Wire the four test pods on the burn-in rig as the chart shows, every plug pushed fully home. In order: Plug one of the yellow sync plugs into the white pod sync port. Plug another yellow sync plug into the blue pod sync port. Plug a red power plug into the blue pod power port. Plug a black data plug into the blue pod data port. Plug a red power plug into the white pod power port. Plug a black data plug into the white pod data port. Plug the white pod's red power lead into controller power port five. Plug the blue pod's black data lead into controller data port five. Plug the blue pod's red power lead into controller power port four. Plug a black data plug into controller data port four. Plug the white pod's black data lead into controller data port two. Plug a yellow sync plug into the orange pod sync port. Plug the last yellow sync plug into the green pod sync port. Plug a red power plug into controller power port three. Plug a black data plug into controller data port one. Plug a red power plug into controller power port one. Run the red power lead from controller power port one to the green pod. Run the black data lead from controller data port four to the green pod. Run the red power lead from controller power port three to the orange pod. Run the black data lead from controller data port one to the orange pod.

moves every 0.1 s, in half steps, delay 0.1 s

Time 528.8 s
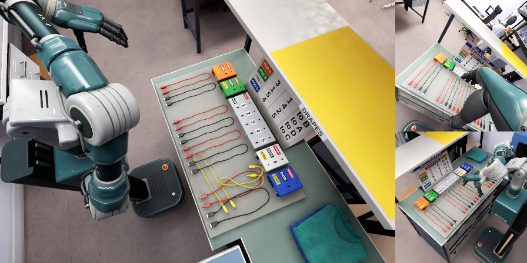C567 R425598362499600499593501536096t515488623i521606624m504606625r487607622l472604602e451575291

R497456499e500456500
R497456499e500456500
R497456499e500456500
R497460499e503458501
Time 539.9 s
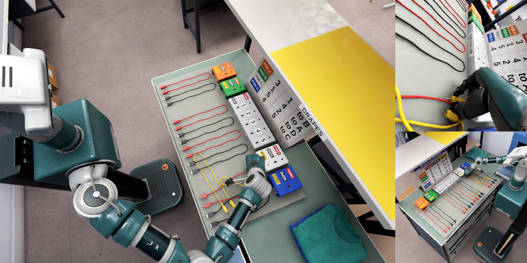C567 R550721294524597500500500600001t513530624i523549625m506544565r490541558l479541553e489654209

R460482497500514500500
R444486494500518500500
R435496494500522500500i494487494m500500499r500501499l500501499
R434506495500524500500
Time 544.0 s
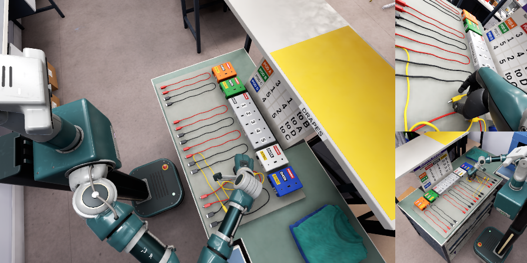C567 R531713292494600498513503599011t515529624i515565626m506543574r490540566l479539560e486649203

R516504509499468544500
R516504509499468544500
R516504509500470541500
R514504508500472537500
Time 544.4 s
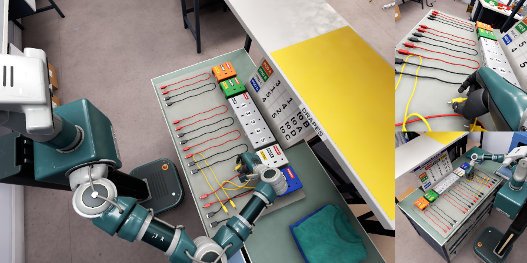C567 R534714293465593493489504599012t515528624i515566626m507543574r490540566l479539560e496654220

R508504507499478528500
R502502504498486517500
R500500500498494508500
hold
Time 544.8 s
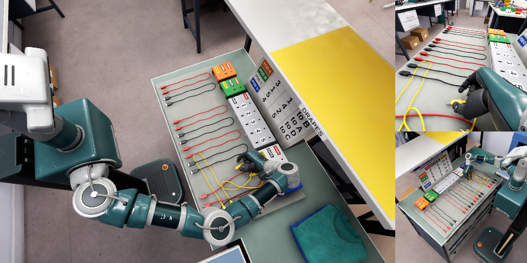C567 R535714294447584486473500596012t515528624i515566626m507544574r490540566l479539560e502656239

hold
hold
R498506501
R499514503
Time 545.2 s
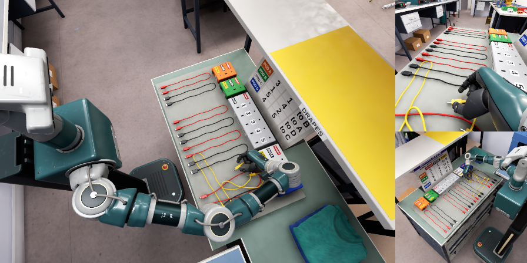C567 R536714294447583485473500596012t515528624i515566626m507544574r490540566l479539560e502656240

R498524501
R498526501
R496524500
R494518501
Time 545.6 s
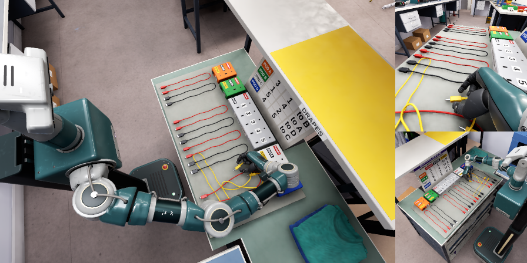C567 R536719294446583485473500596012t515528624i515566626m507544574r490540566l479539560e502658243

R493514499
R494508501
hold
hold
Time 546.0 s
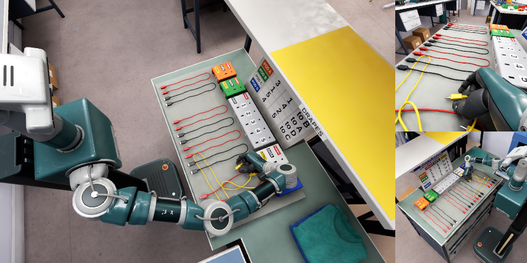C567 R536722294447583485473500596012t515528624i515566626m507544574r490540566l479539560e501660244

hold
Rt500505500i501494500
hold
Ri500494500
Rt499506500i500494500
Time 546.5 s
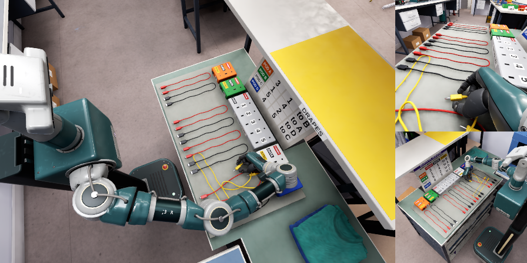C567 R536721294447583485473500596008t516529625i516561626m507544574r490540566l479539560e501659244

Rt499507500i500494500
Rt500508499i501493499
Rt500506499i501496500
Rt500511497i501493498m500500499r500500499l500500499
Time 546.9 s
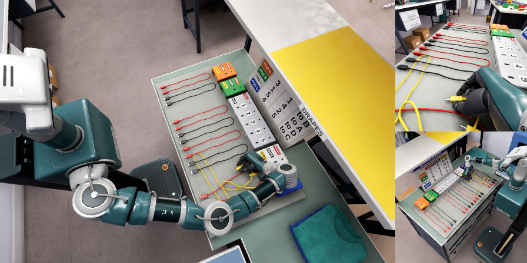C567 R536721294447583485473500596005t516530626i516556626m507544574r490540566l479539560e501659244

Rt500517495i502488495m500500497r500500497l500500497
Rt501521493i503484493
Rm500500497r500500497l501500497
Rm500500497r500500497
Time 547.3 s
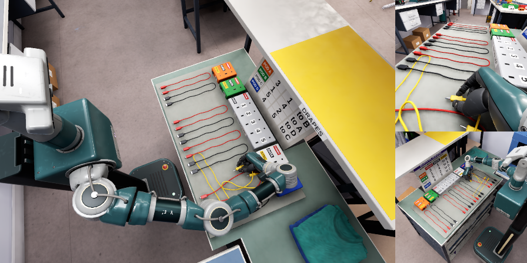C567 R536722294447583484473500596002t516532625i517554625m507544571r490540563l479539557e501659244

Rm500500497l501501498
Rm500500497r500500497l500500498
hold
R494498501m500500497r499500497l500500498
R494492501
R496478500503500496500i501484494m500500497r500501498l500501498
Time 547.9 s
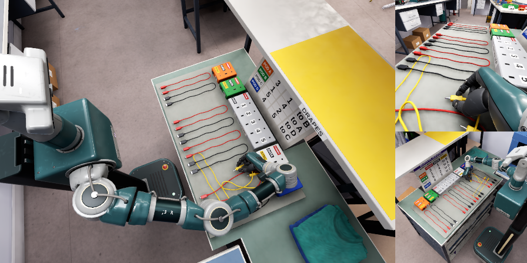C567 R536722294447583484473500596001t516532625i518554626m507544566r490540559l479540553e501660244

R497458499505500488500t501514496i501488496m500501498e501476461
R501440497509500479500t501510497i501492497r500501499l500501499
R503426496513500470500r499502499
R505422497516500462500t500512497i501489496
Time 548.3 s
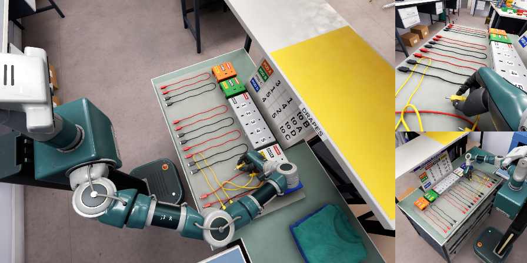C567 R536714294453588487472499596002t516533625i517555626m507544563r490541557l478541551e501655235

R507426496519500455500t500510498i501491497
R511436496521500455500t501511497i502489496
R515446494522500454500t501513496i502487496e473476433
R518454495522502452500t501511496i502489496
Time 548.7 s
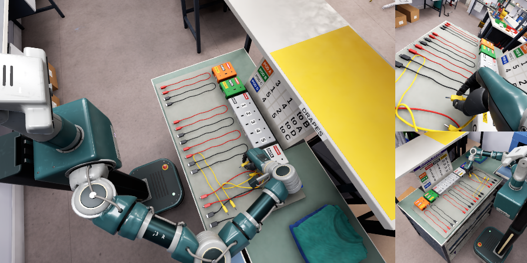C567 R540700293482598499471495596002t516533625i516556626m507545563r490543556l478541551e497650219

R518460495522502452500t500510497i501490497
R519466494522502454500
R522476495522502454500i501491497
R525488496522504454500i502490496
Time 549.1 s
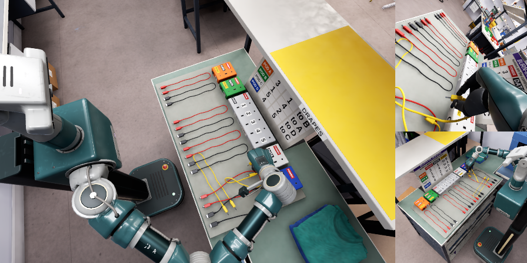C567 R546692293516598515470490595002t516533625i516555626m507545563r490543556l478541551e490647207

R525498496522504454500
R527506495524504453500m500500501
R528510496524504453500t500513496i502489496
R530516500522504456500t499511497i501490497
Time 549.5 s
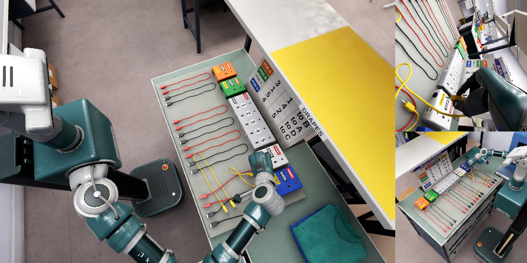C567 R553690292547583529468485594002t516533625i516555626m507545564r490543556l478541551e483649199

R531524503519504460500t500512496i502489496m500500499
R531534506516504466500t500514496i502487495e485546506
R529544511512504473500t500515495i502485494e491554516
R526546513510504481500t500514496i502487496e495554523
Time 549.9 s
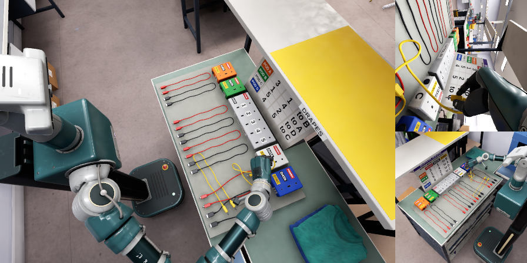C567 R560695292568562538466482592002t516533625i517555626m507545563r490543556l478541551e478657197

R520542512507502487500t499510497i501492497e496552527
R514528508
R506518506m500500501
Rr500500501
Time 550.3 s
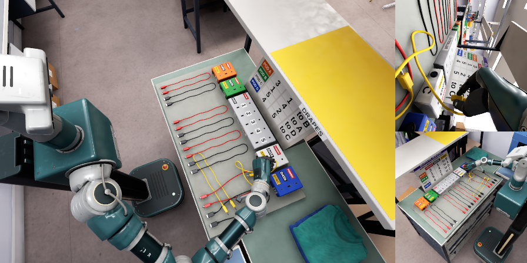C567 R565703294575553540465480592002t516533625i516556626m507545563r490543556l478541551e478666202

hold
R496498502
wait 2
R498502501
R497508499
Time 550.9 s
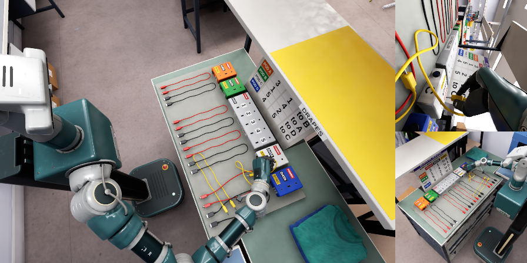C567 R566704295575553540465480592002t516533625i516556626m507545564r490543557l478541551e478667203

R498514496
R498514496499500503500
R497514499
R498510501
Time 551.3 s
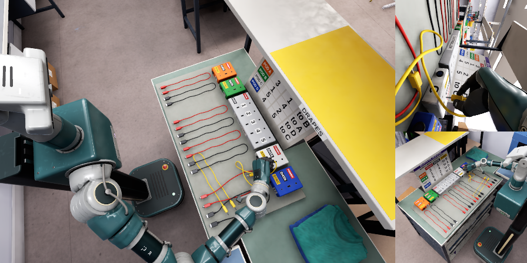C567 R566707294574554539466480592002t516533625i516556626m507545564r490543557l478541551e477669203

R496508502
R498504501
hold
hold
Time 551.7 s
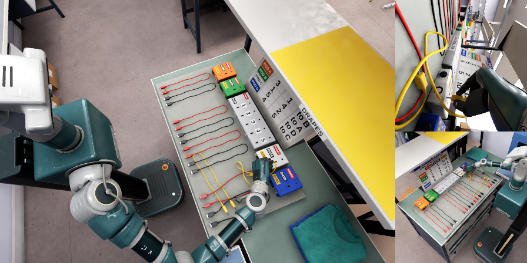C567 R566709294574554539466480592002t515533625i516556626m507545564r490543557l478541551e477670204

hold
hold
R498504501t502511497i502489496l501500501
R497508499t502516495i503484494
R497512499t502518494i503482493m500500499r500500499
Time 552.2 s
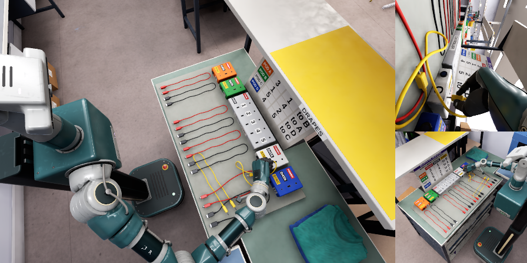C567 R566709294574554539466480592002t515534625i516556626m507545564r490543557l478541552e477670204

R499514498t504521493i504479492l500500499
R499516498t505523492i505476490
R499516498t506526490i505473487
Rt506527488i506469484r500501499
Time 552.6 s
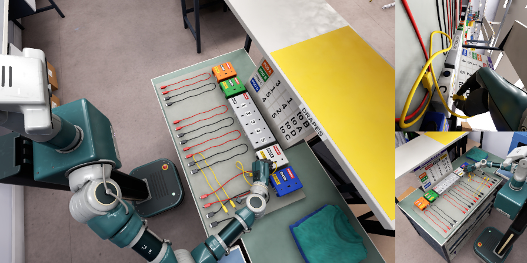C567 R566711293574554539466480592000t513536624i516556626m507545563r490542557l478541551e476672205

R500510500t507530487i507467482
hold
hold
R500510500t508531485l500501500
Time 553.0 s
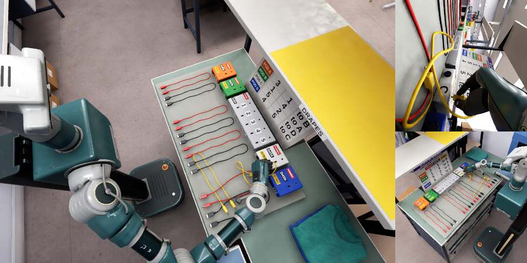C567 R566712293574554540465480592000t513536624i516556626m507545563r490543556l478541551e476672205

R500512500
R500514500
R500516500t509530486
R500518500i507466482
hold
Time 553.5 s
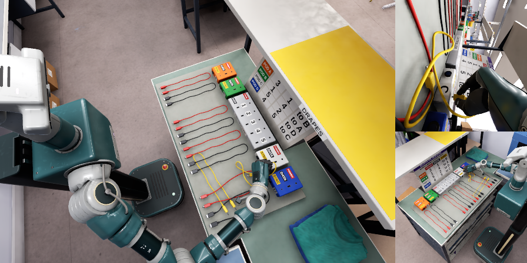C567 R566712293574554540465480592000t513537624i516557626m507545563r490543556l478542551e476673205

R500518500
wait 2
R500520500
hold
R500522500t510529487
R500522500
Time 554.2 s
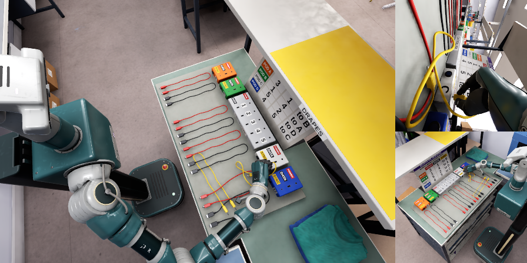C567 R566712293575553540465480592000t512537624i516557626m507545563r490543556l478542551e476673205

R500524500
hold
Rt511529486
R502518499
hold
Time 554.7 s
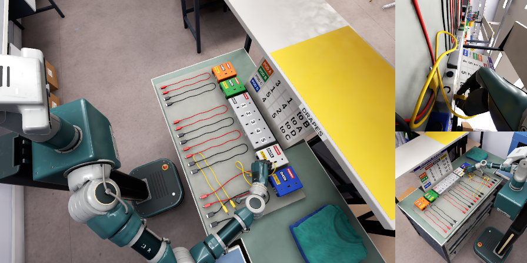C567 R566713293574554540465480592000t513537624i516557626m507545563r490543556l478542551e476674206

hold
R498508501t506515495i503481493
R496498505t500499500i500499500
R496498505i500501500
Rt500499500i500501500
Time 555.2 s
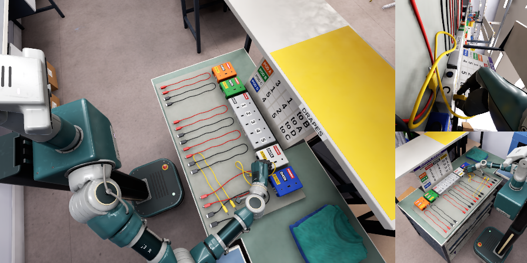C567 R565713293574554539466480592001t512535624i516558627m507545563r490543556l478542551e476673205

Rt501499500i500502500
Rt501498500
R496496502t502495500i500506499m500500502r500498503l501498502
Rt502494500i499504499m500499507r500499503l500499503
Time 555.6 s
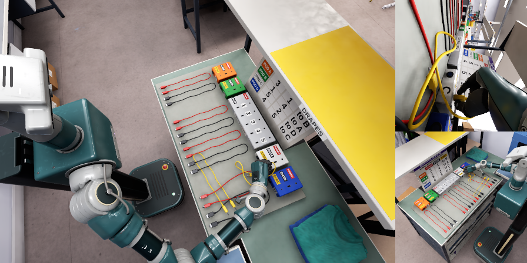C567 R565713293574555539466480592004t513533624i516560627m507545563r490543556l478542551e476673205

Rt502497500i500502499m500500505r500498506l501498506
Rt501501500m500500502r500499504l500499504
Rm500500502
Rm499501503r500500502l500500502
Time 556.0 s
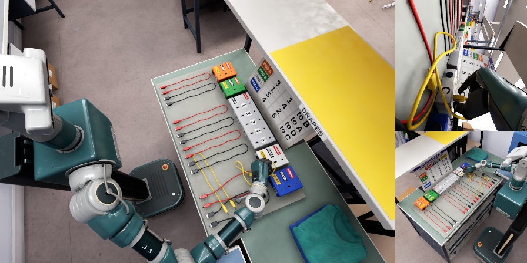C567 R565713293574555539466480592009t515530624i516563626m507544568r490541562l478540556e476672205

Rm499501503r500500502
Rm500500502r500500502
Rt500499500m500500502r500500502l501500501
R493496499
R486490496i499501500m500500501r500499501
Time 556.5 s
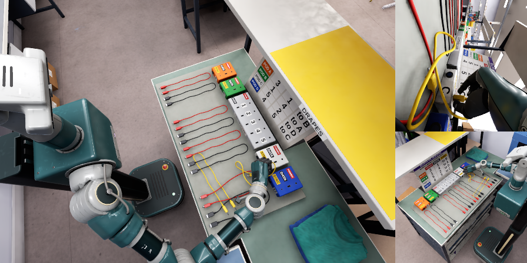C567 R565713293574555539466480592008t515531624i516563626m506544572r490541565l478540558e476672205

R477478492498500501500m500499501l500499501
R473466488497500506500t500499500e498458467
R470448487492500514500i500501500m500499501e509430463
R473434488487500523500
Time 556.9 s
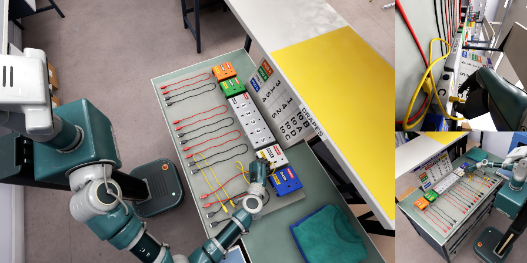C567 R562709292573556539466481592009t515530624i515564626m506544574r490540566l479539559e475668200

R479432491483500532500
R483442493478500539500
R487462493476500543500
R489482492475502546500
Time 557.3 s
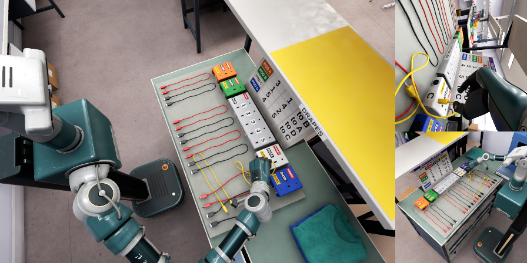C567 R557697289560574531469485594010t515529624i515565626m506543574r490540566l478539560e479652196

R489498492476502547500
R488508495478502546500
R488522495479504545500e537492543
R491534496479504545500
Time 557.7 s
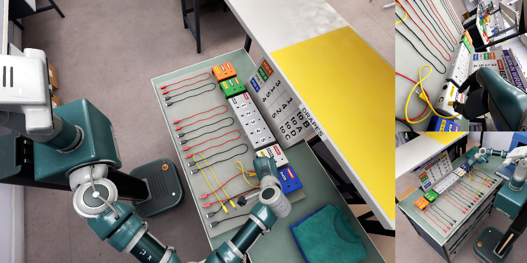C567 R554696287532593516474492596010t515529624i515565626m506543574r490540566l478539560e487648203

R493542495482504542500
R492546498483504536500
R492538498488504527500
R495526498491502516500
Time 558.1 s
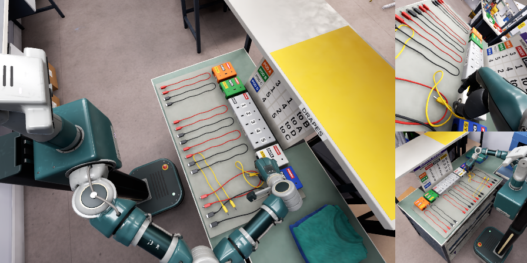C567 R552705285503600503479498598010t515529624i515565626m506543574r490540566l478539560e493649213

hold
R498502501498500501500
hold
R496500502
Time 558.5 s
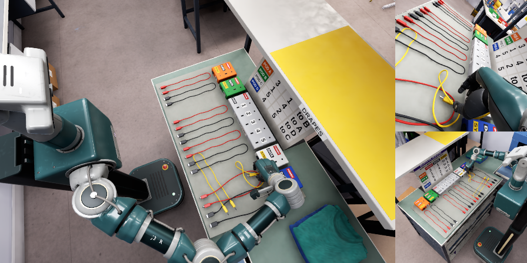C567 R551708284495600499480500598010t515529624i515565626m506543574r490540566l478539560e495650216

hold
R496506500
R496516500
R496530500
R496540500
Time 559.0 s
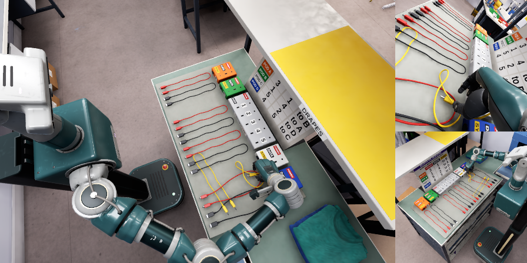C567 R551710284495600499480500598010t515529624i515565626m506543574r490540566l478539560e495651216

R496540500
R496534500
R496528500
R496520500
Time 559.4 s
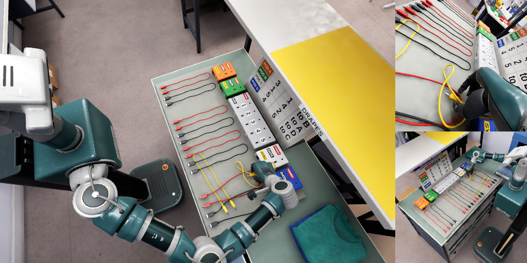C567 R550718284495600499480500598010t515529624i515565626m506543574r490540566l478539560e494654217

R496514502
R496508502
hold
hold
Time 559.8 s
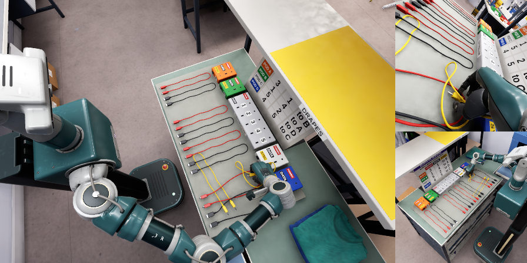C567 R550721284496600499480500598009t515529624i515564625m506543574r490540566l478539560e494656218

Rt500502500i500498500
Rt500504500i500496500
Rt500504500i500496500
Rt500504500i500495500
Rt500504500i501494500
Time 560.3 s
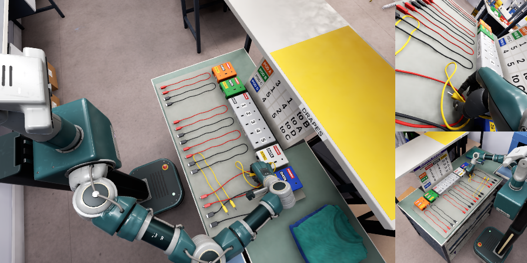C567 R550721284495600500480499598005t515532624i515562626m506543574r490540566l478539560e494656218

Ri500497499
Rt500504500i500499499
Rt500502499i501494498
Rt501507498i502487497m500500498r500501499l500501498
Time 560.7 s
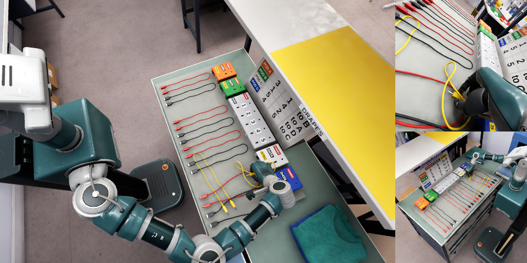C567 R550721285495600500480499598002t515536624i515561626m506543574r490540566l478539560e494656218

Rt501512495i503482494m500500497r500500497l501500497
Rt501513495i503481493m500500497r500500497l501501497
Rm500500497r500500497l501501497
Ri503483494m500500497r500500497
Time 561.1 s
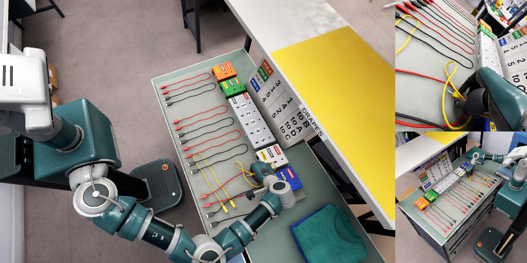C567 R550721284495600499480500598000t515537623i516558625m506544572r490540563l479539557e494656218

Rm500500497r500500497l500500498
Rm500500497r500500497l500500498
hold
R498496496m500500497r500501497l500501498
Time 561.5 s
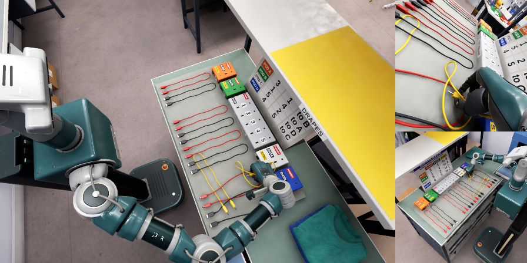C567 R550721284495600499480500598000t515537623i516558626m506544568r490540560l479540554e494656218

R498490496
R496480497500506500500m500500497l500501498e499486489
R492472498500516500500
R485472494500530500500m500501498r499501499l500501499
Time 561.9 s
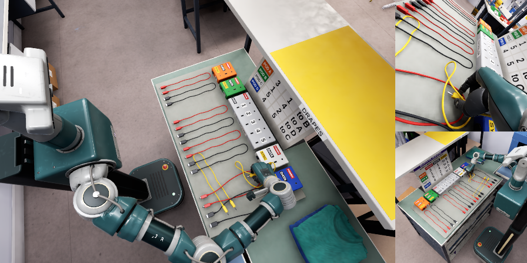C567 R550720284495600499481500598000t515536624i516557625m507544565r490541557l478541552e494655217

R482480492500542500500
R483484489501550502500
R483488489501552502500r500502499
R483492489500554500500
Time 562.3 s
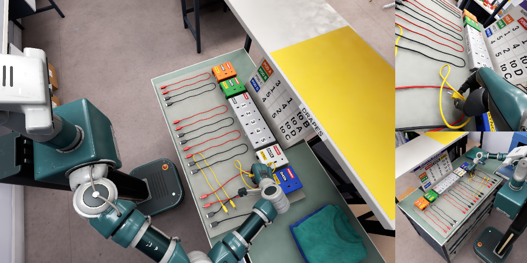C567 R548715282495600500509500600000t515536624i516557625m507545563r490542556l478542551e489651207

R481496490500554500500
R480498488500554500500
R483500489500554500500e477480470
R483506489500554500500e479482475
